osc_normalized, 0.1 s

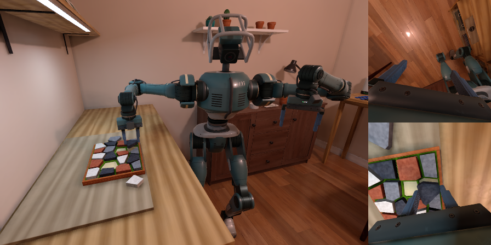R 203 -494 68, 0 0 -100, -30 95 0, 51. L 357 223 186, -1 0 -100, -50 -87 0, 110. Base. Camera 1005 -291 462, -93 6 -36, 7 100 -1

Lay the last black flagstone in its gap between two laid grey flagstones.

[0.001, 0.001, -0.027, 0.000, 0.000, 0.000, 0.22, 0.000, 0.000, 0.000, 0.000, 0.000, 0.000, -1.00, 0.000, 0.000, 0.000]
